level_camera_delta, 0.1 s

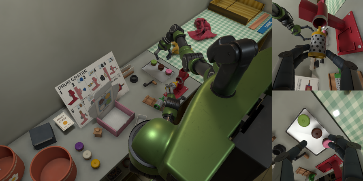R 205 1117 1242, 0 100 0, 99 0 14, 56, tips 0 -37 145, 12 36 147, -12 36 147. L 224 1111 934, 0 20 98, 23 95 -20, 37, tips 0 27 144, 12 -27 147, -12 -27 146. Base. Camera 1232, 1 77 64, 100 -1 0

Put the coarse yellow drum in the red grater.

R500500500500500500499t500500500i500500500m500500500 L516499515502499500485t500470488i500526491m500525491 B500500500
